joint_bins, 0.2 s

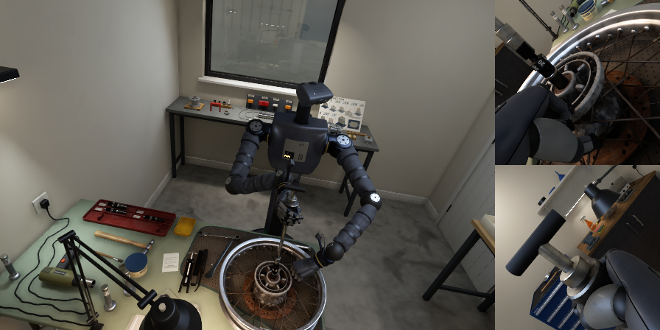R joints 57 9 -45 99 -9 -64 134, 693 24 527, 69 72 -5, 72 -69 -1, 0, tips 16 52 117, 20 56 124, 5 37 119, -12 44 120, -26 62 109. L joints 67 30 -89 64 116 -38 -56, 623 84 114, 3 -15 -99, -37 92 -15, 0, tips 34 -42 117, 21 -42 64, 5 -40 64, -9 -37 59, -22 -37 55. Torso joints 773. Base. Camera 1415 -92 1157, -84 -10 -54, -18 98 11

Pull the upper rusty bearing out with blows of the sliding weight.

128 129 129 124 129 132 128 0 128 128 128 128 128 128 128 128 128 128 128 128 128 128 128 127 123 129 120 130 126 125 0 129 124 125 128 128 128 128 128 128 128 128 128 128 128 128 129 128 128 128
